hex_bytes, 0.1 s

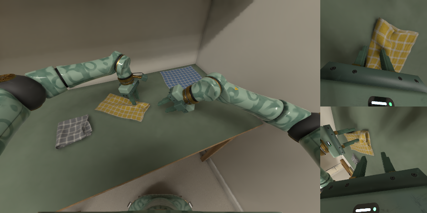R 18 369 306, -69 70 19, 67 71 -20, 40. L -134 427 403, 14 99 -5, -26 -1 -97, 36. Base. Head 0 50. Camera 1254, 0 77 64, 100 0 0

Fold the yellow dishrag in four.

800800800800800800A2C7FF803823800800800AC3800800800800800
